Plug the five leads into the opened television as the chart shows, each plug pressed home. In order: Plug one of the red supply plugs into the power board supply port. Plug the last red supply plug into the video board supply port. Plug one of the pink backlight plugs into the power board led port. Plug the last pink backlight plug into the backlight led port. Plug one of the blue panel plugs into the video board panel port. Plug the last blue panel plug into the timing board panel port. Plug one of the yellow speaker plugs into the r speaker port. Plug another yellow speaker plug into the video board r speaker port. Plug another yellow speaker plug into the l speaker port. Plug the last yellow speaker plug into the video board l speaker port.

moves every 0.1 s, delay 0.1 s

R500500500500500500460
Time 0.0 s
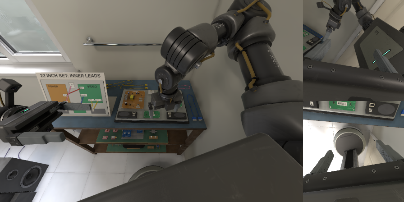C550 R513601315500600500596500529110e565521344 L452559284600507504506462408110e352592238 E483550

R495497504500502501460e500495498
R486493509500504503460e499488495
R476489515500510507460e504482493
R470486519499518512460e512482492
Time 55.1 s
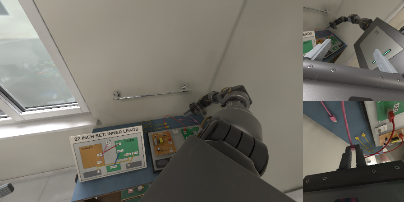C537 R572664410435576507490500401012e603570349 L433563253586507551549462422110e367597165 E454538

R494495497500509500500
R494495496500509500500
R494494495500511500500 L500500499
R491491492500521500500
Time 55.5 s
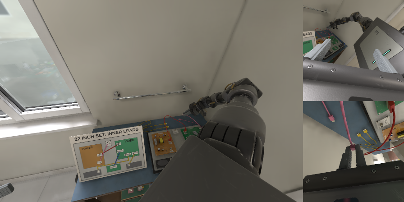C537 R570662409437576515477500403012e604561350 L433563253586507551549462422110e367597164 E454538

R487488488500532500500
R487487485499539499500
R489488485497540497500
R491491484495540496500
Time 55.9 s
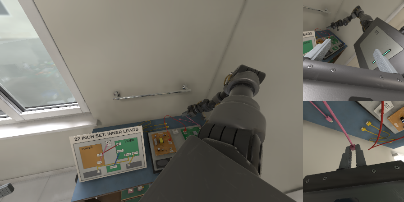C537 R565658404450577539438500422012e598544353 L433563253586507551549462422110e367597164 E454538

R491493483494540495500
R492495481491540495500
R491496480489541495500
R491497479487541496500
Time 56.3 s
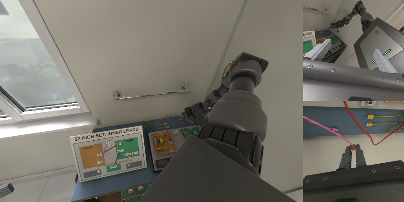C537 R561655396485585550404499474012e594536354 L433563253586507551549462422110e367597164 E454538

R491497478487540498500
R492497477486541500500e486512512
R492498476485543502500e478509516
R491500475484543504500e474503516
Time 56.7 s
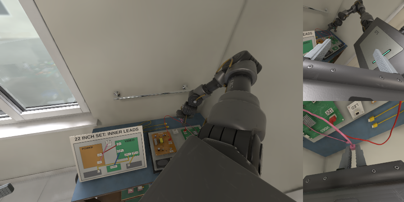C537 R558654388507592538402498522012e589539359 L433563253586507551550462422110e367597164 E454538

R489501474484543507500e478501512
R487502473485543510500
R486501472487544512500
R486503473489544515500
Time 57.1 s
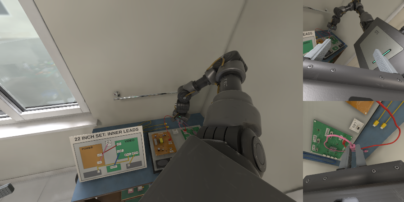C537 R553655376510599509438499578012e586540361 L433563253586507551549462422110e367597164 E454538

R485503475491543516500e533521483
R484505476493542518500e530510482
R483505477496540518500e519495486
R483505478499540518500e512487489
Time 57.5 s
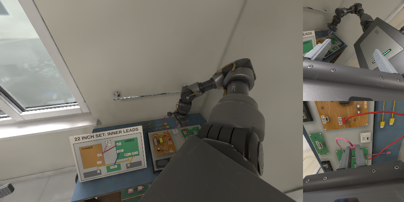C538 R546657366488599500491499600012e596544354 L433563253586507551550462422110e366597164 E454538

R484505479501541519500
R486506481504541519500
R487507482507539518500
R488509483510538517500
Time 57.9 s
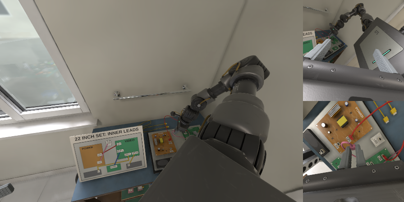C537 R541659359470594513540500592012e601543351 L433563253586507551549462422110e367597164 E454538

R489510484511537516500
R493509486511533512500
R495509488511528509500
R496510489511525507500e518597461
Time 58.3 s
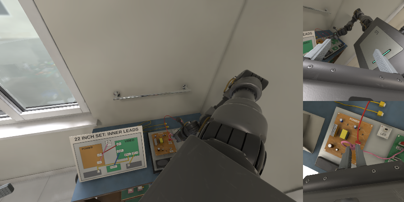C537 R536662353465584542578501563012e606565347 L433563253586507551549462422110e367597164 E454538

R499512489511523505500
R504513490510522503500
R503515489510521502500e498609402
R502520488510520501500e488595393
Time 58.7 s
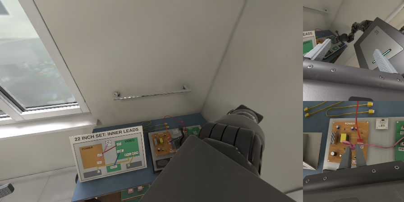C537 R534667348475574563594502534012e609606321 L433563253586507551550462422110e366597164 E454538

R503524487509518500500e481572399
R503525490506512499500e485541429
R503521493e494516462
R502514497e500504484
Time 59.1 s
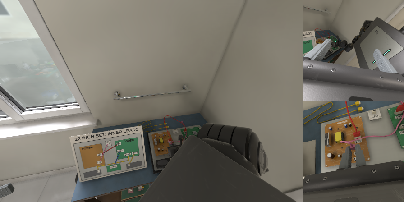C537 R535675345487568572598501518012e605626292 L433563253586507551549462422110e367597165 E454538

Re501500495
hold
hold
R500500500
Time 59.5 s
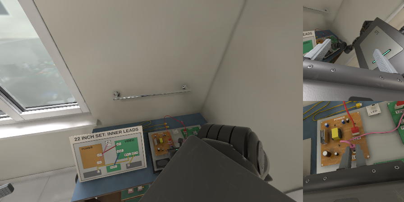C537 R535677344487568572598500518012e604626290 L433563253586507551549462422110e367597164 E454538

hold
hold
hold
hold
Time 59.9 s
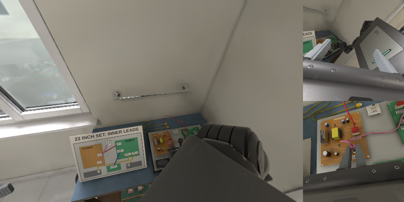C537 R535677344487568572598500518012e605626291 L433563253586507551549462422110e367597164 E454538

hold
hold
hold
hold
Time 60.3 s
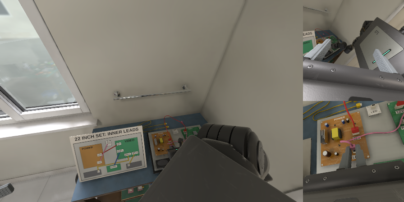C537 R535677344487568572598500518012e605626291 L433563253586507551549462422110e367597164 E454538

R500502501501500500500
R500505501e501500495
R500507501e501500492
R501507500e501500492
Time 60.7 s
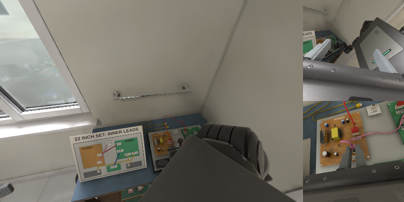C537 R535679344487567573598500518012e605626289 L433563253586507551549462422110e367597164 E454538

R500506499e501500493
R500506500e501500493
R500507500e500500493
R500508500e500501494
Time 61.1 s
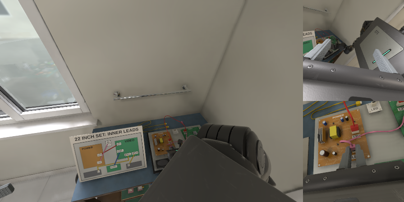C537 R535681344487567573598500518012e605626286 L433563253586507551549462422110e367597164 E454538

R500509500e500501496
R500510501499500500500
R501508501
R501506501
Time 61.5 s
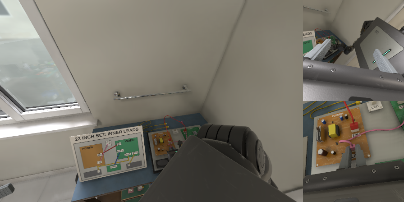C537 R535683345486566574598500518012e605626285 L433563253586507551549462422110e367597165 E454538

R501504501
R501501501
hold
R501500501
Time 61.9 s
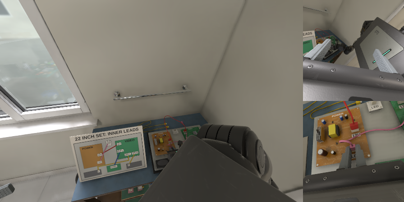C537 R535683344486567573598500518012e605626285 L433563253586507551549462422110e367597164 E454538

hold
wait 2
R500500501500500500515
R500500501500500500513
hold
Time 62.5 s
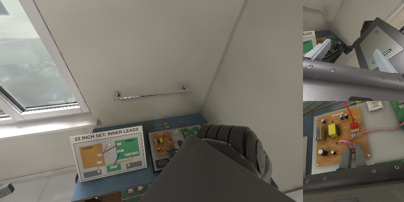C537 R535683344486567573598500518017e605626285 L433563253586507551549462422110e367597164 E454538

hold
hold
hold
R501495495
R503488486
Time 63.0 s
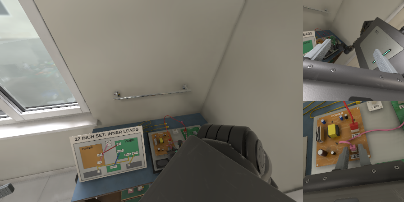C537 R535682344486567573598500518025e605626285 L433563253586507551549462422110e367597164 E454538

R504478479e501500457
R505468476e498499437
R509460486502496494500e494498442
R512456507506489483500e492501463
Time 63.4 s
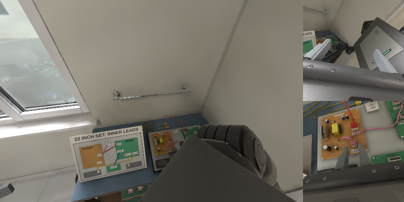C537 R537673336487568572598500518025e605625265 L433563253586507551549462422110e367597164 E454538

R514461526509481473500e485505471
R515470535510475465500e482508472
R517479535510472461500e487506485
R517483533509471459500e501502507
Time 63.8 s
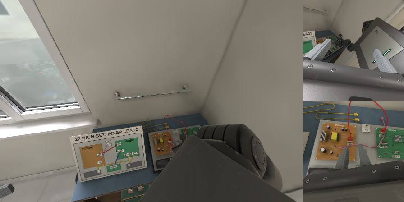C538 R542659345491564577582461542025e599627256 L433563253586507551549462422110e367597164 E454538

R517487533508471459500e514495525
R518491534506471458500e525487536
R519494535505470458500e534475545
R519496534504470459500
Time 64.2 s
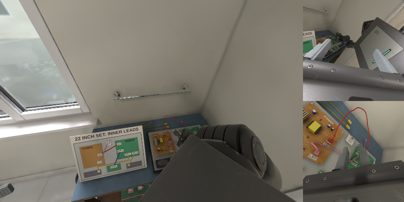C537 R549654359495560580525423559025e608622269 L433563253586507551549462422110e367597164 E454538

R520498534503469459500
R520500534502468460500
R521503534501467462500
R520506534500467464500e522421569
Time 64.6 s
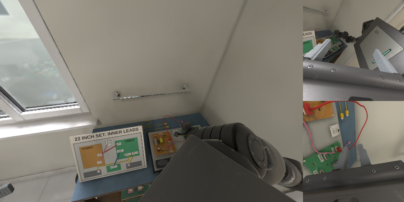C537 R558654374493560580448429549025e625597296 L433563253586507551550462422110e367597164 E454538

R520509535499466464500e511447539
R522512534498465466500e505477509
R525515533498464468500e503490501
R526518532498464471500e499497506
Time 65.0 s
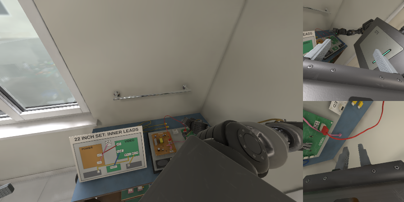C538 R566657387487565575410461518025e628583306 L433563253586507551549462422110e367597164 E454538

R525522532498465474500e495505510
R524526532498467479500e492513512
R521529528498473484500e489518514
R517529522498480489500e487523512
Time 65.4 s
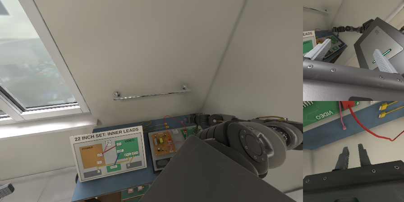C538 R577668401476574563405495469025e625587310 L433563253586507551550462422110e367597164 E454538

R511525516499488494500e487522510
R505521510e489517507
R502514505500499499500e493510505
R500507502
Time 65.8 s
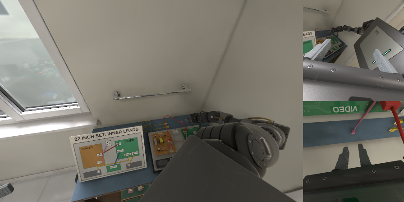C537 R580677406473576560409500459025e620594314 L433563253586507551550462422110e367597164 E454538

hold
hold
hold
R497503505499501500496
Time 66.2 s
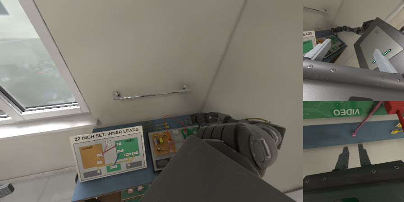C537 R580678406473576560409500459025e620595314 L433563253586507551549462422110e367597164 E454538

R494507510497503499500
R492511514494506498500
R493514513492508497500
R493516513491509497500
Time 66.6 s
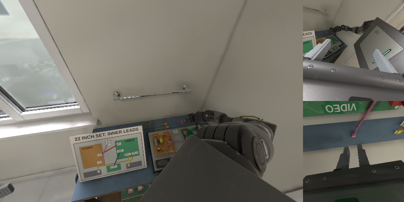C537 R577683411480581555406499467021e616597321 L433563253586507551550462422110e367597164 E454538

R494517512492509497500
R494518510494507497500
R495518508496505498500
R496517506
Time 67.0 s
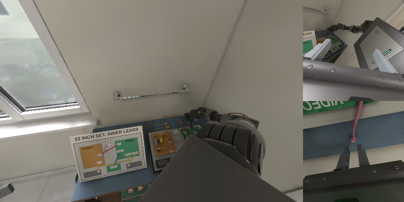C537 R575689415487585550403500475021e608601329 L433563253586507551550462422110e367597164 E454538

R497515504499501500500
R498512502
R499508501
R500504500
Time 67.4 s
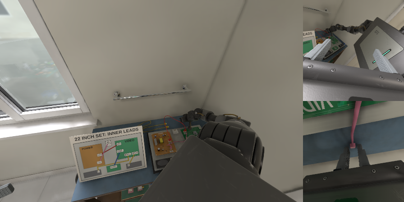C537 R574694416488586550403500476021e604605330 L433563253586507551550462422110e367597164 E454538

hold
hold
R500500500
hold
R500500500500500500479
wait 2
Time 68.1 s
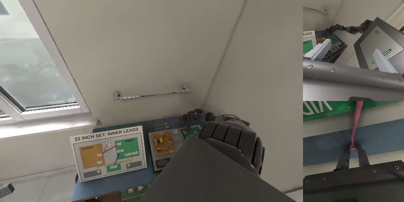C537 R574694416488586550403500476016e604605330 L433563253586507551549462422110e367597164 E454538

hold
R500494500
R500482499
R499468498
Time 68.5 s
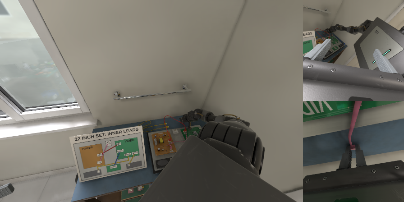C537 R574693416488586550403500476012e605603330 L433563253586507551549462422110e367597164 E454538

R499457496500502500500e518475499
R498448494500507500500e518473497
R497442491500514500500e516474498
R495439489500522500500
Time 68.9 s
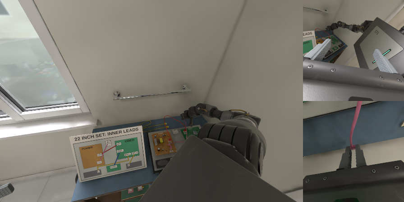C537 R573675414491586551402500482012e612593329 L433563253586507551549462422110e367597164 E454538

R495442486500529500500
R496449486500533500500e490484522
R496460488500533499500
R496468489500531499500e478455545
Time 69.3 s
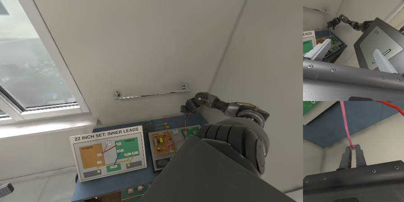C537 R571652408513585550403499526012e611586336 L433563253586507551549462422110e367597165 E454538

R498477491500526499500e478438545
R502484493500520500500e478427538
R503489494499515500500e469415535
R501491494499513500500e463425531
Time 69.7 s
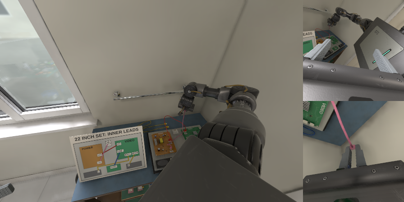C537 R571645405528585545415500553012e601557352 L433563253586507551549462422110e367597164 E454538

R499491495499512500500e464450523
R497494494499512500500e472472515
R498493495500513500500e476480512
R498490491500521500500e467480515
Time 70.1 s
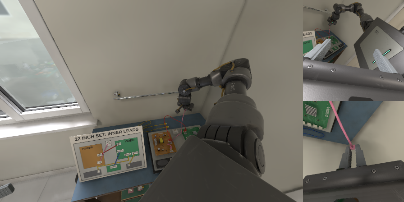C537 R571642403534585540424500565012e589542360 L433563253586507551549462422110e367597164 E454538

R497487486500533500500e448469519
R495486483500541500500e438467519
R492488483499543500500e441473514
R492492482499544501500e456485509
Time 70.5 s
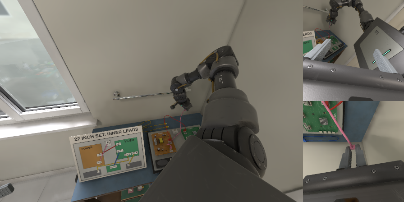C537 R569637398548585522460499592012e568531366 L433563253586507551550462422110e367597164 E454538

R493496482499544502500e466492506
R492499483500544505500e487499503
R490503484501543509500
R489506486504542513500
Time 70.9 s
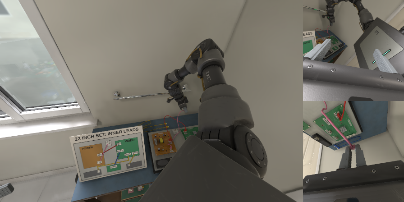C537 R565636391548587491519499598012e561530368 L433563253586507551550462422110e367597164 E454538

R488509487506539515500
R487512489510538516500
R488514491513536516500
R489515494516532515500
